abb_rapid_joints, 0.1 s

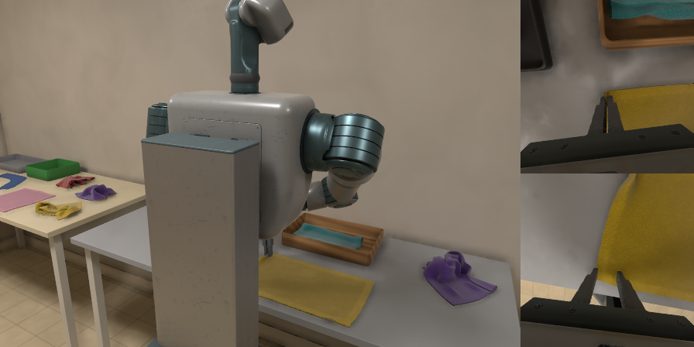R joints 60 -12 -113 96 -121 79 -66, 302 182 816, 0 -1 -100, 4 -100 1, 44. L joints 78 33 -122 100 -109 50 -101, 527 173 816, 0 -8 -100, 5 -100 8, 4. Torso joints 860. Base. Camera -666 -417 1532, 85 45 -28, 47 -88 1
T_ROB_R: MoveAbsJ [60.0,-11.9,-113.0,95.7,-121.3,79.3,-65.7], vmax, fine, tool0;
T_ROB_R: g_MoveTo 44.3;
T_ROB_L: MoveAbsJ [77.8,32.7,-122.2,100.2,-109.4,50.1,-100.9], vmax, fine, tool0;
T_ROB_L: g_MoveTo 4.4;
Set_torso [860.1];
Set_base [0.0,0.0,0.0];

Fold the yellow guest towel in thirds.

T_ROB_R: MoveAbsJ [59.9,-11.4,-113.2,96.0,-121.5,79.0,-65.7], vmax, fine, tool0;
T_ROB_R: g_MoveTo 38.3;
T_ROB_L: MoveAbsJ [77.7,32.6,-122.3,100.0,-109.4,50.2,-101.0], vmax, fine, tool0;
T_ROB_L: g_MoveTo 0.0;
Set_base [-0.1,0.2,0.0];
